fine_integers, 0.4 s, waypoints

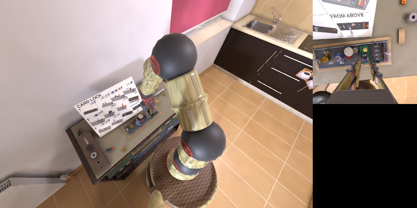R 441 -3 82, -1 0 -100, 15 -99 -1, 27. Base. Camera 38 157 901, 47 -26 -84, -49 -87 0
44088,-262,8195,-31276,-2343,83,2687,0,0,0

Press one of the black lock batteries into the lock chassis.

43129,3597,13120,-31273,2367,87,2687,-8,7,0
